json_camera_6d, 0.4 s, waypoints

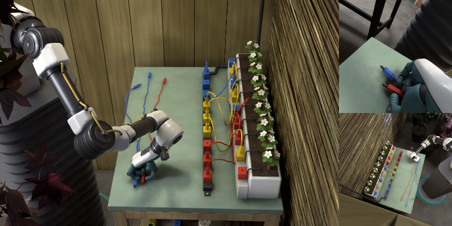R -95 246 1633, 3 87 49, -100 1 4, 7, tips 18 32 107, 18 65 107, 7 44 74, -10 40 66, -21 39 59. Base. Camera 1242, -4 -76 -65
{"arm": {"position": [-0.095, 0.246, 1.633], "rotation": [-0.027, 0.494, -0.869, -0.999, 0.009, 0.036], "gripper": 0.007, "thumb": [0.018, 0.032, 0.107], "index": [0.018, 0.065, 0.107], "middle": [0.007, 0.044, 0.074], "ring": [-0.010, 0.040, 0.066], "little": [-0.021, 0.039, 0.059]}, "base": [0.000, 0.000, 0.000]}

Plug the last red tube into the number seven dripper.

{"arm": {"position": [-0.094, 0.247, 1.634], "rotation": [-0.028, 0.495, -0.869, -0.999, 0.012, 0.039], "gripper": 0.003, "thumb": [0.018, 0.035, 0.106], "index": [0.018, 0.064, 0.108], "middle": [0.006, 0.044, 0.074], "ring": [-0.010, 0.040, 0.065], "little": [-0.021, 0.039, 0.060]}, "base": [0.000, 0.000, 0.000]}
